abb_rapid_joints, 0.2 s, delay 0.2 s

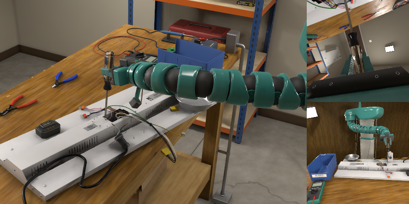R joints -74 29 1 2 -66 -17 73, 561 584 231, 87 42 -24, -42 90 5, 25. Torso joints 702. Camera -632 850 808, 82 -29 -49, -31 -95 3
MoveAbsJ [-74.3,28.8,1.3,2.2,-66.3,-16.5,73.0], vmax, fine, tool0;
g_MoveTo 25.4;
Set_torso [701.7];

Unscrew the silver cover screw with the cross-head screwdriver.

MoveAbsJ [-74.1,28.1,1.6,3.0,-63.1,-15.9,69.3], vmax, fine, tool0;
g_MoveTo 0.4;
